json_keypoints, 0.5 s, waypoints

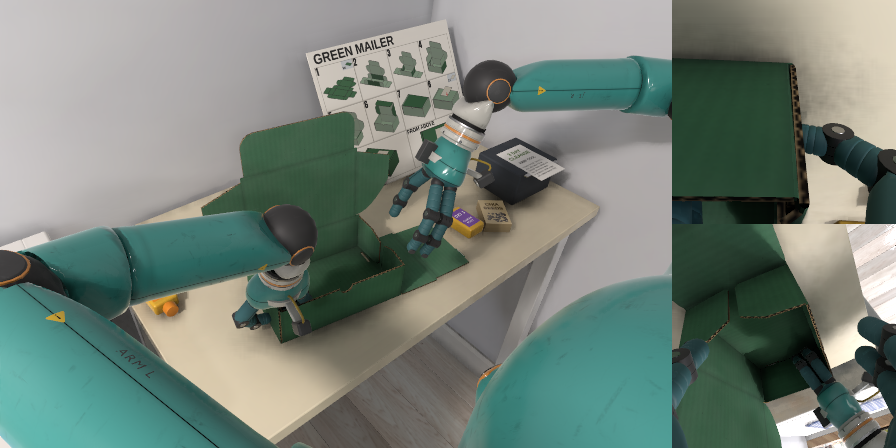R 451 -164 126, 5 50 -87, -87 45 21, 106, tips 0 -64 146, 12 59 147, -12 60 147. L 507 60 13, 30 -2 -95, 18 98 3, 4, tips 0 11 128, 12 -11 130, -12 -10 131. Base. Camera 62 297 617, 60 -49 -64, -62 -78 2
{"right": {"points": [444.4, -223.3, 229.9, 505.5, -192.4, 112.8, 395.9, -135.2, 138.8], "thumb": [0.0, -63.7, 145.8], "index": [11.5, 59.1, 146.6], "middle": [-11.5, 60.1, 146.7]}, "left": {"points": [471.6, 63.2, 128.0, 509.3, 72.2, 13.8, 505.0, 48.7, 13.1], "thumb": [0.0, 10.6, 127.9], "index": [11.5, -10.6, 129.9], "middle": [-11.5, -10.3, 130.6]}, "base": [0.0, 0.0, 0.000]}

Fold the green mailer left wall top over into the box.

{"right": {"points": [464.5, -197.8, 234.4, 510.2, -160.8, 116.1, 424.0, -101.8, 153.1], "thumb": [0.0, -57.7, 145.8], "index": [11.5, 49.8, 146.5], "middle": [-11.5, 50.8, 146.7]}, "left": {"points": [457.5, 75.5, 129.5, 494.2, 86.3, 15.3, 492.8, 66.4, 14.8], "thumb": [0.0, -4.5, 119.9], "index": [11.5, 4.4, 119.7], "middle": [-11.5, 7.8, 117.5]}, "base": [-0.1, 0.0, 0.000]}
